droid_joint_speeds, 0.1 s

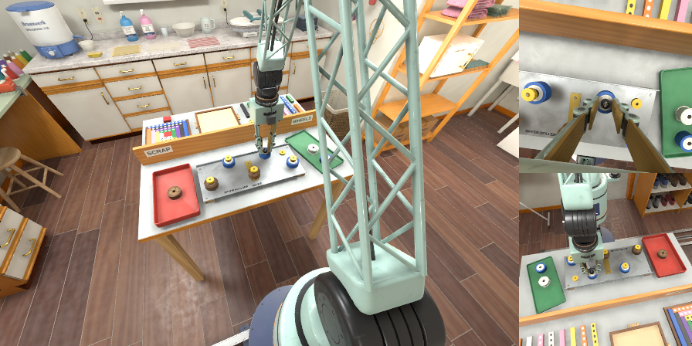R joints 6 37 116 0 27 -7, 705 -75 69, 0 0 -100, 0 -100 0, 36. Torso joints 143. Camera 53 184 707, 61 -22 -76, -33 -94 0

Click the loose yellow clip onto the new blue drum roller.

[0.00, -0.15, -0.02, 0.00, 0.16, 0.00, 0.80, 0.000]
